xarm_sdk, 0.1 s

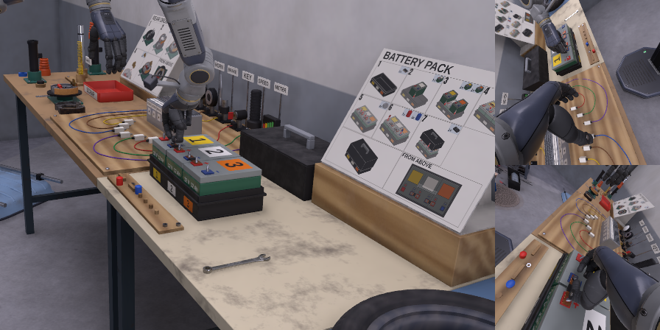R 484 -80 111, 0 0 -100, 7 100 0, 8, tips 17 31 106, 18 63 108, 7 43 74, -10 41 66, -21 39 59. L 420 271 251, -7 25 -97, -25 93 26, 85, tips 15 3 124, 21 -97 125, 4 -97 125, -12 -98 122, -27 -94 107. Base. Camera -91 -1344 534, 50 80 -32, 86 -51 6
right.set_servo_cartesian([483.8, -79.8, 110.7, 179.8, 0.3, 176.0])
right.set_gripper_position(71)
right.move_thumb(17.2, 30.5, 106.1)
right.move_index(17.6, 63.5, 108.0)
right.move_middle(6.5, 43.5, 74.0)
right.move_ring(-9.8, 40.7, 66.5)
right.move_little(-21.1, 39.5, 59.4)
left.set_servo_cartesian([420.2, 270.8, 251.0, 165.0, 0.0, -165.1])
left.set_gripper_position(750)
left.move_thumb(15.1, 3.0, 124.3)
left.move_index(21.1, -96.5, 125.3)
left.move_middle(3.8, -97.0, 125.3)
left.move_ring(-12.5, -97.6, 121.7)
left.move_little(-27.4, -94.5, 107.2)
base.move(0.0, 0.0, 0.0)

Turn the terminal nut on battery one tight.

right.set_servo_cartesian([483.9, -79.2, 110.1, 179.8, 0.2, 200.5])
right.set_gripper_position(76)
right.move_thumb(17.2, 30.4, 106.1)
right.move_index(17.3, 63.4, 107.9)
right.move_middle(6.6, 43.8, 73.7)
right.move_little(-21.7, 39.5, 59.6)
left.set_servo_cartesian([419.8, 269.9, 251.2, 165.0, 0.1, -165.1])
left.set_gripper_position(755)
left.move_thumb(15.2, 3.4, 123.6)
left.move_index(21.2, -96.7, 125.2)
left.move_middle(3.7, -97.0, 125.0)
left.move_ring(-12.4, -97.7, 121.6)
left.move_little(-28.2, -97.4, 105.8)
base.move(0.0, -0.2, 0.0)
